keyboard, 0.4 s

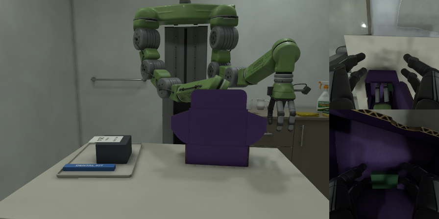R 194 321 854, 1 100 -8, 99 0 14, 72, tips 18 -44 147, 18 44 147, -18 44 147, -18 -44 147. L 410 199 837, 0 100 0, -14 0 -99, 80, tips 18 48 147, 18 -48 147, -18 -48 147, -18 48 147. Base. Camera 341, 0 17 99, 100 0 0

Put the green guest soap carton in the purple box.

R> a1 x12 thumb 0 6 0 index 0 -5 0 middle 0 -4 0 ring 0 5 0
